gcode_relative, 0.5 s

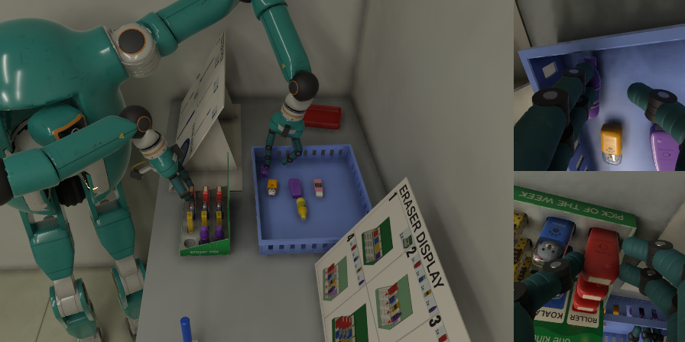R 263 262 59, 13 38 -92, -99 12 -9, 27, tips 0 -20 146, 12 26 146, -12 22 145. L 210 525 47, -16 -22 -96, 57 78 -27, 26, tips 0 32 144, 12 -13 156, -12 -9 156. Base. Camera 1104 35 862, -68 34 -65, 43 90 2

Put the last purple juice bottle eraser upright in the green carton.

T1 G91 G1 X0.0 Y0.0 Z0.0 A0.0 B0.0 C0.0 S12.6
T2 G91 G1 X-8.9 Y-15.8 Z10.6 A-0.9 B0.8 C0.0 S25.3
